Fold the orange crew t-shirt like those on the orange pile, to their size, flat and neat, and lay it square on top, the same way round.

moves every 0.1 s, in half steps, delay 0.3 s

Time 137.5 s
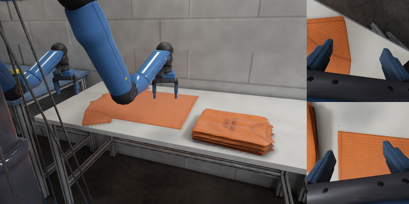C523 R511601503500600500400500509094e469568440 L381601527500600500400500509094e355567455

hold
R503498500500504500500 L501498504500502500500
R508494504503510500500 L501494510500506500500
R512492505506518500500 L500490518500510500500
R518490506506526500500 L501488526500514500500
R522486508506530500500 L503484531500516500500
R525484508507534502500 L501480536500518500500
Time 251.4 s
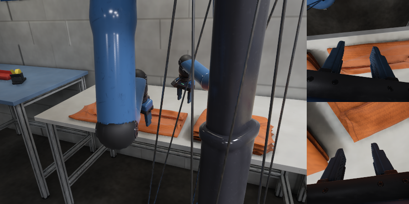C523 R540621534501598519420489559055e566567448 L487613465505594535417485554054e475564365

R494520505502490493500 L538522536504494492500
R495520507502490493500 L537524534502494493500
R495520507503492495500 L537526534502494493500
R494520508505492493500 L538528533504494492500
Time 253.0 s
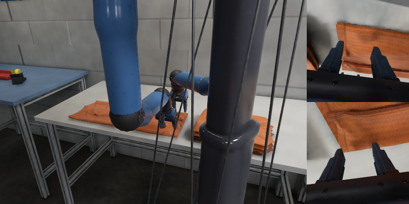C523 R535637539512595528407501538055e565567453 L516636491517588544407500538054e478568392

hold
R500500500 L502502499
R502508499 L502510499
R503518500 L502518499
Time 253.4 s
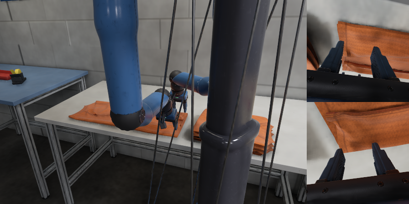C523 R535637539512595528407501538055e565567453 L516637491518588543407500538054e478568392

R503522500 L503520500
R502522499 L503520497
R502518499 L502518499
R502516499 L502516499
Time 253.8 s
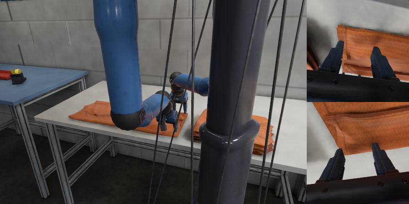C523 R535640539512595528407501538055e565568454 L517640491518588543407500538054e479568393

R502512499 L503512500
R502510499 L502510499
R503506500 L502508499
R502506499 L500508497
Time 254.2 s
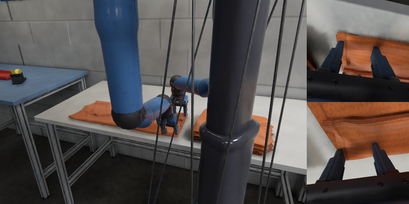C523 R535644539512595528407501538055e564568454 L517644491518588544407500538054e479568394

hold
hold
R500506500500500500495 L499508498498500501495
R498506501500500500490 L497508500498500501490
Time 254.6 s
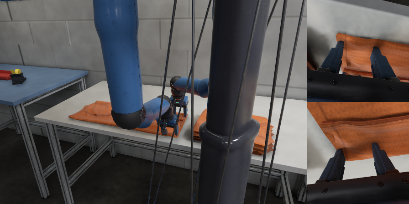C523 R535644539512595529407500538055e564567454 L518644491518588544407500538054e479568394

R497506503 L494508500
R494506502500500500490 L493508501500500500490
R496506501500500500495 L493508501500500500490
R497506503498500501490 L493508501498500501490
R495506504 L493508501
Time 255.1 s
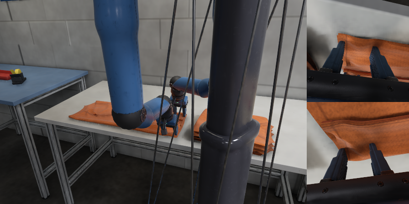C523 R535644539512595529407501538045e564568455 L517644491518588544407500538045e479568394

R493506504500500500490 L493508501498500501490
R494506502500500500492 L493508501498500501496
R496506501500500500490 L493508501498500501490
R494506502 L493508501
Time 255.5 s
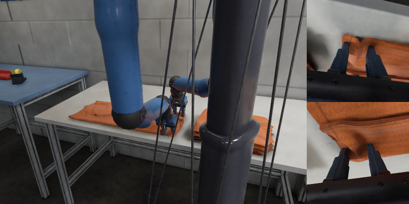C523 R534644540512595529407501538035e564568456 L516644491518588544407500538035e479568394

R494506502498500501490 L493508501498500501496
R496506501498500501494 L493508501
R497506503500500500490 L493508501497498500495
R494506502500498500490 L493508501
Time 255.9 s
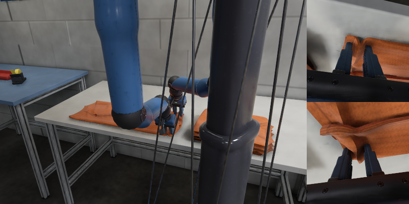C523 R533644540512595529408501538026e563568456 L515644492518588544408500538021e479568394

R494506502500498500490 L494508500500500500495
R495506504500500500494 L493508501
R494506502500500500492 L493508501498500501494
R493506504498500501492 L490508501498500501494
